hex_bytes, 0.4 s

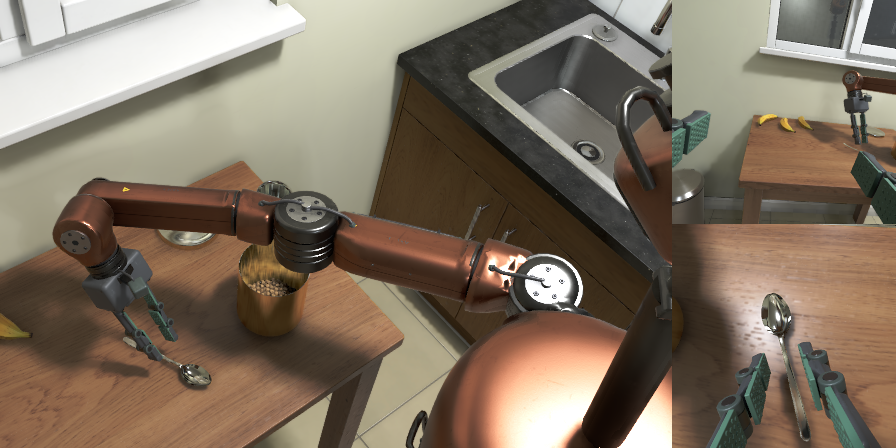R -158 1214 694, 43 87 -22, -46 0 -89, 34. L -146 969 18, -56 7 83, 83 12 55, 138. Camera 2034, 10 77 63, 99 -13 0

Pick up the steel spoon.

7B77F1912800800800C08800800800800800800000
